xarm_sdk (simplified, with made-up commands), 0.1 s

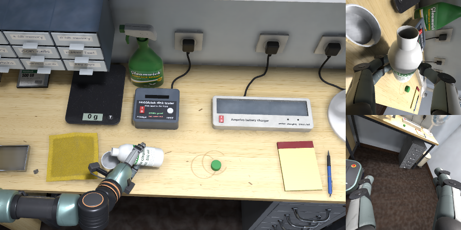R 507 -343 158, 29 82 -50, 91 -7 42, 126, tips 0 -75 146, 12 74 147, -12 74 147. L 448 470 66, 31 79 -53, 36 42 84, 47, tips 0 34 145, 12 -29 146, -12 -31 146. Camera 568 92 1062, -2 45 -89, 100 4 -1
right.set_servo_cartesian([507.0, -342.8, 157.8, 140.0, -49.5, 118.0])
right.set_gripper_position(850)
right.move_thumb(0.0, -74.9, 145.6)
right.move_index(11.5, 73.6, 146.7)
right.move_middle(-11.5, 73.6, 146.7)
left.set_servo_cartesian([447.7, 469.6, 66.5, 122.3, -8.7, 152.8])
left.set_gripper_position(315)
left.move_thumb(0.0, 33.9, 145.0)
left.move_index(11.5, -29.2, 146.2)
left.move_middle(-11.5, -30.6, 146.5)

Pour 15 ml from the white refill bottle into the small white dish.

right.set_servo_cartesian([506.9, -343.0, 157.7, 139.9, -49.4, 118.1])
left.set_servo_cartesian([448.2, 469.7, 59.3, 120.4, -5.0, 153.0])
left.set_gripper_position(215)
left.move_thumb(0.0, 20.4, 142.0)
left.move_index(11.5, -19.5, 144.2)
left.move_middle(-11.5, -19.6, 144.3)
